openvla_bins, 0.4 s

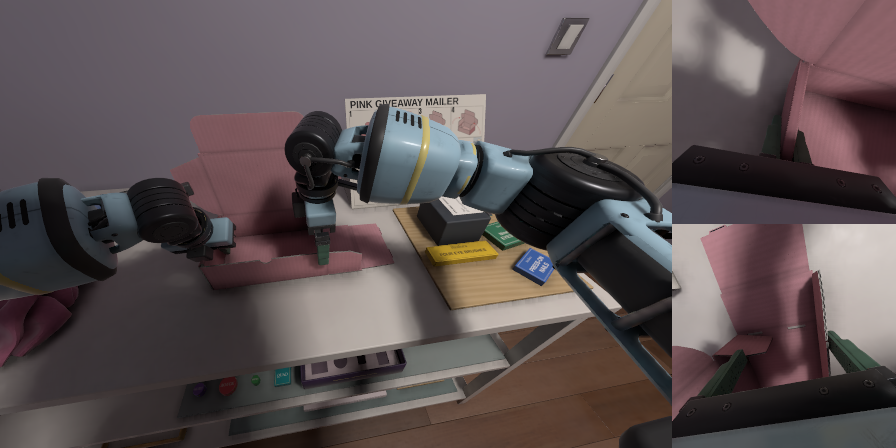R -35 25 475, -2 66 75, 17 74 -65, 110. L -261 58 512, -8 37 93, 99 -11 12, 9. Base. Head -9 40. Camera 395, 0 -77 -64

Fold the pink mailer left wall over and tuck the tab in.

128 128 128 128 128 128 255 128 131 130 128 128 128 19 128 128 128 128 128
